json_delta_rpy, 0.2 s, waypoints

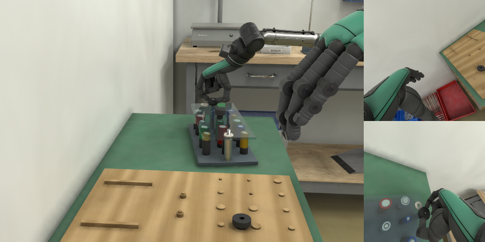R 526 -479 898, 0 -1 -100, 80 -60 1, 16, tips 17 26 106, 17 68 108, 7 45 63, -10 42 56, -22 42 51. L 441 295 1094, 0 1 -100, -100 1 0, 96, tips 15 12 123, 21 -106 124, 4 -106 125, -13 -107 122, -28 -104 102. Base. Camera 603 703 1227, 1 -95 -31, -100 -1 1

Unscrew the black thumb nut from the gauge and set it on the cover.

{"right": {"position": {"x": -0.9, "y": 0.7, "z": 0.6}, "rotation": {"roll": 0.0, "pitch": 0.0, "yaw": 0.2}, "grip": 0.01, "thumb": {"thumb_x": 0.6, "thumb_y": 1.5, "thumb_z": -0.5}, "index": {"index_x": 0.5, "index_y": -2.0, "index_z": -1.0}, "middle": {"middle_x": 0.0, "middle_y": 0.1, "middle_z": 0.0}, "ring": {"ring_x": 0.3, "ring_y": -0.6, "ring_z": 0.3}, "little": {"little_x": 0.4, "little_y": 0.0, "little_z": -0.1}}, "left": {"position": {"x": -0.8, "y": 0.3, "z": 0.2}}, "base": {"forward": -0.1, "left": 0.0, "turn_left": 0.0}}
